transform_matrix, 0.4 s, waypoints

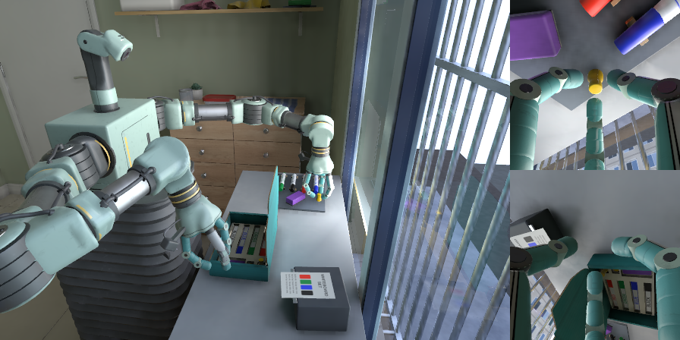R 408 -302 159, 34 0 -94, -66 71 -24, 39, tips 0 -28 146, 24 14 146, -24 14 146. L 636 213 38, 4 -3 -100, 25 97 -2, 29, tips 0 22 146, 19 -11 146, -19 -12 146. Base. Camera 573 -820 626, -14 89 -44, 99 15 -2
right matrix: -0.666 -0.662 0.344 0.408 -0.705 0.709 0.000 -0.302 -0.244 -0.243 -0.939 0.159; gripper: 0.039; thumb: 0.000 -0.028 0.146; index: 0.024 0.014 0.146; middle: -0.024 0.014 0.146
left matrix: -0.968 0.248 0.037 0.636 0.246 0.969 -0.033 0.213 -0.044 -0.023 -0.999 0.038; gripper: 0.029; thumb: 0.000 0.022 0.146; index: 0.019 -0.011 0.146; middle: -0.019 -0.012 0.146
base: 0.000 0.000 0.000

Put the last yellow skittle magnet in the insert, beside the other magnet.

right matrix: -0.666 -0.662 0.344 0.408 -0.705 0.709 0.000 -0.303 -0.244 -0.243 -0.939 0.159; gripper: 0.040
left matrix: -0.968 0.248 0.037 0.636 0.247 0.968 -0.033 0.213 -0.044 -0.023 -0.999 0.037; gripper: 0.020; thumb: 0.000 0.017 0.146; index: 0.015 -0.009 0.146; middle: -0.016 -0.009 0.146
